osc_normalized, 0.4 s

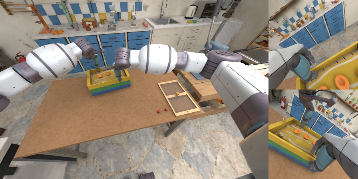R 736 -8 130, 1 1 -100, 99 13 1, 33, tips 21 31 153, 30 85 154, 6 85 154. L 903 156 130, 0 -1 -100, -99 -13 0, 33, tips 21 -32 153, 30 -85 154, 6 -85 155. Base. Head -12 50. Camera 208 -16 599, 63 -13 -77, -21 -98 0

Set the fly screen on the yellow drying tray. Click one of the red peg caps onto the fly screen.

[-0.025, -0.064, 0.160, -0.012, 0.002, 0.059, 0.43, 0.000, 0.000, 0.000, 0.000, 0.000, 0.000, 0.000, 0.000, 0.000, -0.067, -0.044, 0.169, 0.000, -0.001, -0.042, 0.43, 0.000, 0.000, 0.000, 0.000, 0.000, 0.000, 0.000, 0.000, 0.000, 0.000, 0.000, 0.000, 0.000, 0.000]
